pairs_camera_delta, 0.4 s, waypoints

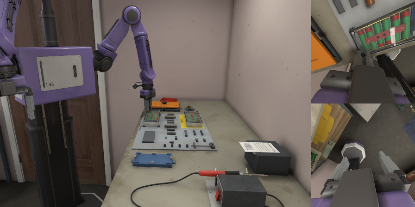R -417 45 624, 1 96 27, -70 20 -69, 94. L -46 31 1330, 0 96 28, -58 23 -78, 13. Base. Camera 439, -1 -96 -27

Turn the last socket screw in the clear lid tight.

R: position x=+0 y=+0 z=+0 | L: position x=+0 y=+0 z=+0 rotation rx=-0.2 ry=-54.5 rz=-15.3 | base forward=+0 left=+0 turn_left=+0.0
